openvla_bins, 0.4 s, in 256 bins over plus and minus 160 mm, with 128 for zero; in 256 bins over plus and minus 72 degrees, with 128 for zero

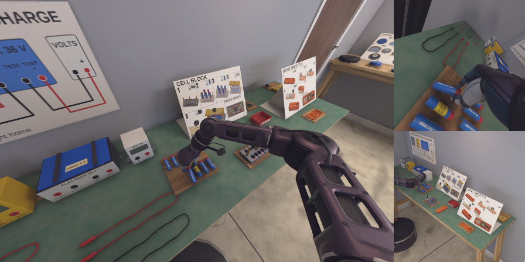R -31 151 524, -1 70 71, -87 34 -35, 7, tips 13 25 104, 13 53 105, 5 37 60, -8 34 53, -18 33 48. Base. Camera 527, 0 -72 -70

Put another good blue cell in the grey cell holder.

133 129 118 124 130 126 0 128 128 128 128 128 128 128 128 128 128 128 128 128 128 128 128 128 128
